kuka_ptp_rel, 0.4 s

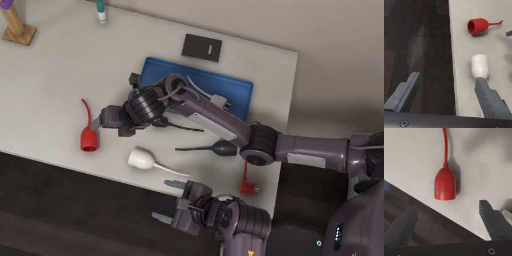R joints 64 1 4 58 -59 -92 -58, 747 -189 945, 50 -1 -87, -80 -39 -46, 80. L joints 106 21 -89 108 -76 -30 173, 558 -28 972, 73 -18 -66, -10 -98 16, 72. Torso joints 587. Camera 516 218 1964, 2 -41 -91, -97 -23 8

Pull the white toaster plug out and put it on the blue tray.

R: PTP_REL {A1 0.33, A2 0.08, A3 -0.33, A4 -0.47, A5 0.29, A6 0.26, A7 -0.05}
